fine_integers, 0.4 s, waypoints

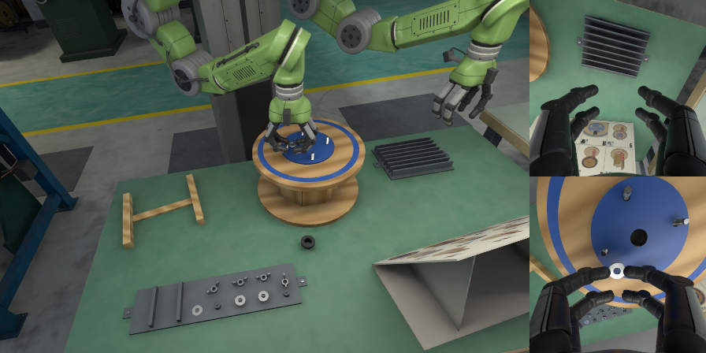R 318 -57 194, 1 -1 -100, 60 80 0, 16, tips 18 -16 131, 18 15 131, -18 13 130, -18 -13 130. L 428 365 210, -1 0 -100, 9 100 -1, 55, tips 18 36 147, 18 -36 147, -18 -36 147, -18 36 147. Base. Camera 841 -327 660, -68 25 -68, 42 90 -9
31835,-5709,19359,9943,29672,-27,1553,1823,-1625,13094,1842,1528,13130,-1842,1287,12973,-1842,-1298,12983,42837,36467,20974,-1342,-31285,72,5549,1838,3585,14655,1842,-3564,14676,-1842,-3569,14658,-1842,3557,14658,0,0,0

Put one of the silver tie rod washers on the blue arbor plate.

27301,-745,19359,9975,29802,47,101,1825,-1377,12937,1842,1130,12931,-1842,1205,12973,-1842,-1250,12996,42827,36431,21005,-1343,-31288,75,5567,1838,3566,14636,1842,-3562,14679,-1842,-3602,14662,-1842,3591,14662,-7,53,1
